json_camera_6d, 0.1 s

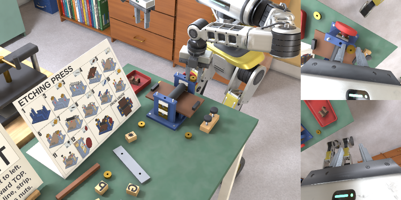R -35 -333 1419, 0 74 68, -66 -51 56, 48. L 164 -86 1259, 0 73 68, 93 25 -27, 32. Base. Camera 1761, 0 -73 -68
{"right": {"position": [-0.035, -0.333, 1.419], "rotation": [-0.755, 0.445, -0.482, -0.656, -0.510, 0.557], "gripper": 0.048}, "left": {"position": [0.164, -0.086, 1.259], "rotation": [0.370, -0.631, 0.682, 0.929, 0.252, -0.271], "gripper": 0.032}, "base": [0.000, 0.000, 0.000]}

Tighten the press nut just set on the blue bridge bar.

{"right": {"position": [-0.035, -0.333, 1.419], "rotation": [-0.755, 0.444, -0.482, -0.656, -0.510, 0.557], "gripper": 0.048}, "left": {"position": [0.164, -0.086, 1.259], "rotation": [-0.110, -0.676, 0.729, 0.994, -0.073, 0.083], "gripper": 0.032}, "base": [0.000, 0.000, 0.000]}
